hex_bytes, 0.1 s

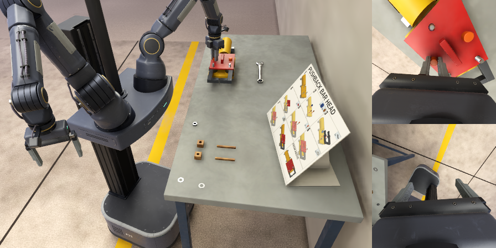R -433 637 614, 0 100 0, -96 0 -26, 110. L 111 807 1501, 0 100 0, 57 0 -82, 18. Base. Camera 1712, -4 65 76, 100 7 0

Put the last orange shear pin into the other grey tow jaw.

80080080080080080000080080080E800800800789800800800
